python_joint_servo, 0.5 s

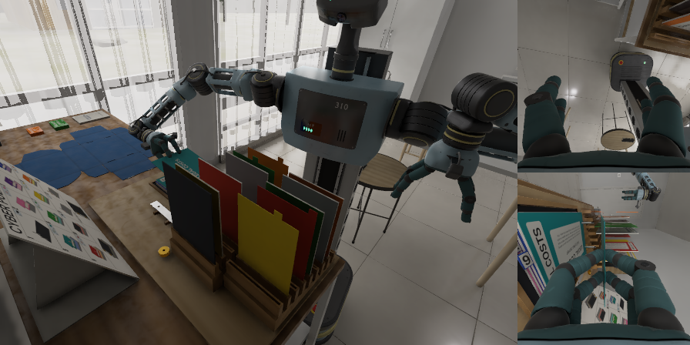R joints 67 93 -109 70 4 103 50, 319 -439 114, 18 98 -6, 2 5 100, 0, tips 19 -5 130, 19 6 130, -19 6 130, -19 -5 130. L joints 129 91 -96 141 -63 111 -35, 273 298 234, 0 0 -100, 0 -100 0, 112, tips 19 66 131, 19 -66 131, -19 -66 131, -19 66 131. Torso joints 633. Base. Camera 854 209 576, -72 -42 -55, -53 85 5
right.servo_j([1.175, 1.621, -1.903, 1.218, 0.065, 1.795, 0.870])
right.gripper.move(0.000)
right.move_thumb(0.019, -0.005, 0.130)
right.move_index(0.019, 0.006, 0.130)
right.move_middle(-0.019, 0.006, 0.130)
right.move_ring(-0.019, -0.005, 0.130)
left.servo_j([2.256, 1.592, -1.671, 2.454, -1.105, 1.940, -0.619])
left.gripper.move(0.112)
left.move_thumb(0.019, 0.066, 0.131)
left.move_index(0.019, -0.066, 0.131)
left.move_middle(-0.019, -0.066, 0.131)
left.move_ring(-0.019, 0.066, 0.131)
torso.move(0.633)
base.move(0.000, 0.000, 0.000)

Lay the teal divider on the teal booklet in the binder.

right.servo_j([1.132, 1.580, -1.939, 1.149, 0.079, 1.817, 0.801])
right.move_thumb(0.019, 0.015, 0.119)
right.move_index(0.019, -0.025, 0.107)
right.move_middle(-0.019, -0.026, 0.106)
right.move_ring(-0.019, 0.028, 0.105)
left.servo_j([2.255, 1.591, -1.672, 2.453, -1.106, 1.940, -0.619])
